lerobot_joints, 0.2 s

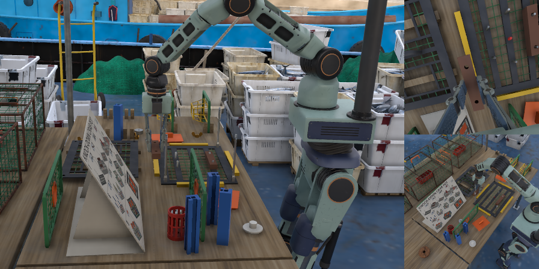R joints -20 52 -30 93 35 44 57, 569 -8 103, 1 0 -100, -99 -12 -1, 27. Torso joints 442. Base. Camera 448 1651 681, -2 -95 -31, -100 1 4
{"j1.pos": -20.2, "j2.pos": 52.2, "j3.pos": -30.1, "j4.pos": 93.2, "j5.pos": 35.0, "j6.pos": 43.9, "j7.pos": 57.2, "grip.pos": 20, "t1.pos": 442.3, "forward.pos": 0.0, "left.pos": 0.0, "turn_left.pos": 0.0}

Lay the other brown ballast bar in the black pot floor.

{"j1.pos": -15.2, "j2.pos": 49.9, "j3.pos": -28.7, "j4.pos": 100.4, "j5.pos": 36.0, "j6.pos": 39.1, "j7.pos": 50.3, "grip.pos": 0, "t1.pos": 442.5, "forward.pos": 0.0, "left.pos": 0.0, "turn_left.pos": 0.0}
